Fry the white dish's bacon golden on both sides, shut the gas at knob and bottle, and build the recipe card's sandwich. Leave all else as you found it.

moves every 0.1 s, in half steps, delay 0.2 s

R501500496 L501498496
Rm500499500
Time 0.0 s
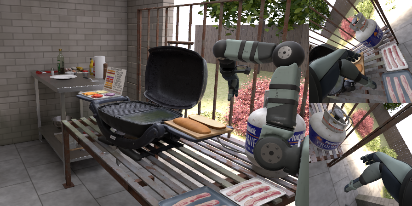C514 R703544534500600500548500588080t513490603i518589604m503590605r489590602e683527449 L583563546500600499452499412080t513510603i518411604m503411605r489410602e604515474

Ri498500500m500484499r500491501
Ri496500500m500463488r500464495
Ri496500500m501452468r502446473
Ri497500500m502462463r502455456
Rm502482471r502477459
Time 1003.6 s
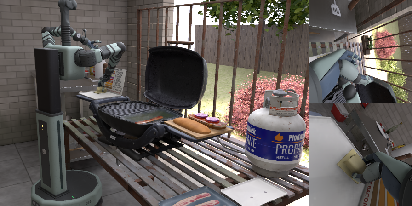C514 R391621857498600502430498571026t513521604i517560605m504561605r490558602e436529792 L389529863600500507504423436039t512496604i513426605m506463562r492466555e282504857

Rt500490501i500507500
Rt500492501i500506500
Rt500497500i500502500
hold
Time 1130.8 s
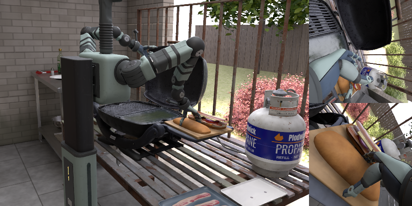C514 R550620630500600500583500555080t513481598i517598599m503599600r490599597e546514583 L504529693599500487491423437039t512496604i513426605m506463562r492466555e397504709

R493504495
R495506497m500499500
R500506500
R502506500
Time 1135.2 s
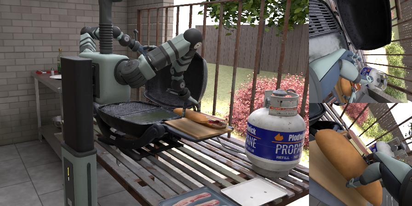C514 R553604632500600500583500556077t513498605i518588605m503588605r490587603e542504576 L503529693599500487491423437039t512496604i513426605m506463562r492466555e397504709

R547498529500498500500
R548500530500498500500t500510501i499494502m500496501
R548500530500498500500
R545498529
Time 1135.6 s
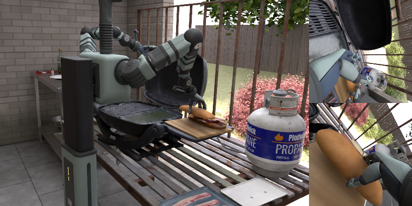C514 R562604638500600500582500557077t513498605i518588605m503588605r490587603e543506576 L504529693599500487491423437039t512496604i513426605m506463562r492466555e397504709

R545498529500498500500t500510501m500497500r500501500
R545498529
R539504526500498500500
R529510517
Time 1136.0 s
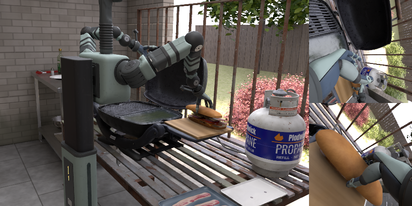C514 R574604646500600500582501558076t513499605i517587605m503587605r490587603e544509580 L504529693599500487491423437039t512496604i513426605m506463562r492466555e397504709

R513516508
R502516502
R498510498
hold
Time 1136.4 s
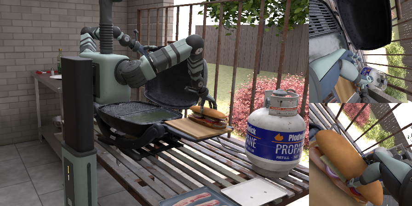C514 R577608648499600499581501558075t513499605i517587605m503587605r490587603e545512583 L504529693599500487491423437039t512496604i513426605m506463562r492466555e397504709

hold
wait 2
R500500498t500510501i500496501
R500502498
R498504498
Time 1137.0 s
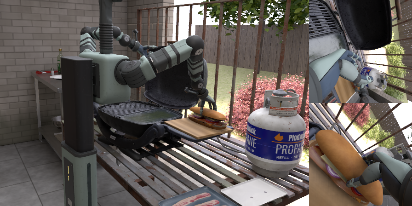C514 R577608648500600500581501558075t513499605i517587605m503587605r490587603e545513583 L504529693599500487491423437039t512496604i513426605m506463562r492466555e397504709

R498502498
hold
hold
R498500498t500505501i500499501m500499500
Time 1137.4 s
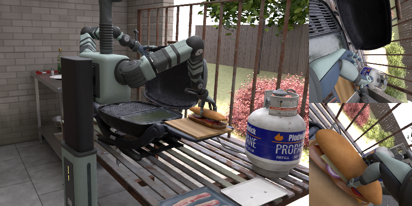C514 R577609648500600500581500558074t513499605i517586605m503586605r490587603e545513583 L504529693599500487491423437039t512496604i513426605m506463562r492466555e397504709

Rt500499500i500501500m500501500
Rr500501500
Rt500499500i500501500m500501500
Rt500499500m500501500r500502499
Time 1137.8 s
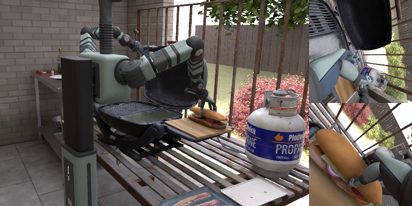C514 R577609648500600500581500558077t512498605i517588605m503587605r490588603e545513583 L504529693599500487491423437039t512496604i513426605m506463562r492466555e397504709

Rt500499500i500501500m500502500r500502499
Rt500495499i500505497m500505498r500505497
Rt500489496i500511494m500508496r500509495
Rt500487494i500511493m500509495r500509495
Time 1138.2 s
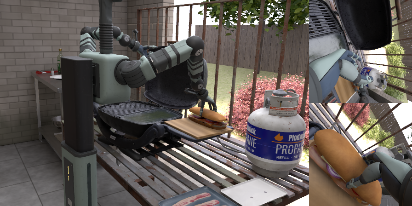C514 R577609648500600500581501558080t512495605i517589604m503589605r490590602e545513583 L504529693599500487491423437039t512496604i513426605m506463562r492466555e397504709

Rt500489495i500507496m500506497r500508496
Rt500493497i500501500r500503498
hold
Rr500498501
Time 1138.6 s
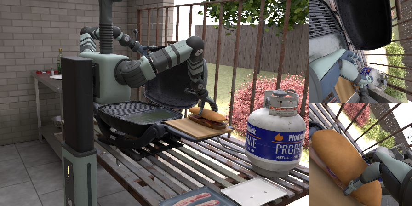C514 R577609648500600500581501558080t512482600i517599599m503598601r489600597e545513583 L504529693599500487491423437039t512496604i513426605m506463562r492466555e397504709

Rt500500499
hold
hold
hold
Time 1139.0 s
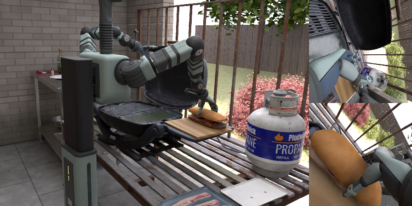C514 R577609648500600500581501558080t512482599i517597600m503598601r490598598e545513583 L504529693599500487491423437039t512496604i513426605m506463562r492466555e397504709

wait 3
R500476498
R499452496e495480483
R495436495
R488430490
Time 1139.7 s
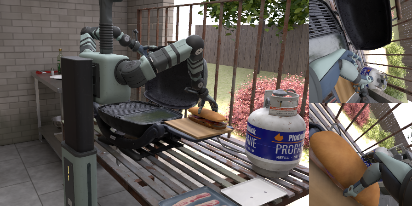C514 R577604648500600500581500558080t512482599i517597600m503598601r490598598e545511581 L504529693599500487491423437039t512496604i513426605m506463562r492466555e397504709

R474426478
R459426462
R445428450
R440430445
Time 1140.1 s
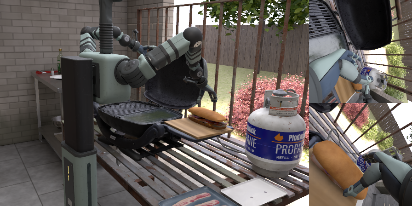C514 R572589643500600500581500558080t512482599i517597600m503598601r490598598e540501573 L504529693599500487491423437039t512496604i513426605m506463562r492466555e397504709

R440432445
R441434449
R452446457
R466462469
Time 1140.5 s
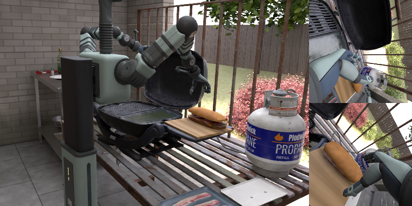C514 R559574632500600500581500558080t512482599i517597600m503598601r490598598e531491558 L504529693599500487491423437039t512496604i513426605m506463562r492466555e397504709

R481482485
hold
R500500500
hold
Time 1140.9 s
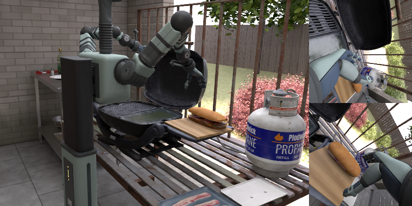C514 R554569628500600500581500558080t512482599i517597600m503598601r490598598e528489553 L504529693599500487491423437039t512496604i513426605m506463562r492466555e397504709

hold
R497498496
hold
hold
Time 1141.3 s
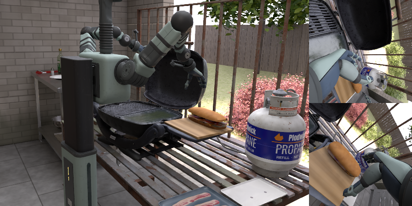C514 R554569628500600500581500558080t512482599i517597600m503598601r490598598e527489553 L504529693599500487491423437039t512496604i513426605m506463562r492466555e397504709

hold
hold
hold
hold
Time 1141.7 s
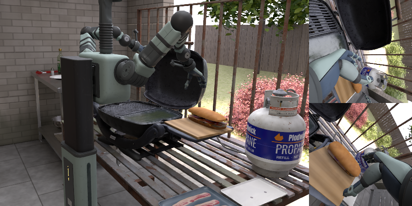C514 R554569628500600500581500558080t512482599i517597600m503598601r490598598e528489553 L504529693599500487491423437039t512496604i513426605m506463562r492466555e397504709

hold
hold
hold
hold
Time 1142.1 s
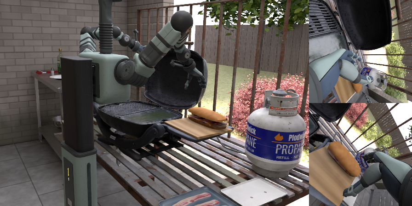C514 R554569628500600500581500558080t512482599i517597600m503598601r490598598e528489553 L504529693599500487491423437039t512496604i513426605m506463562r492466555e397504709

done
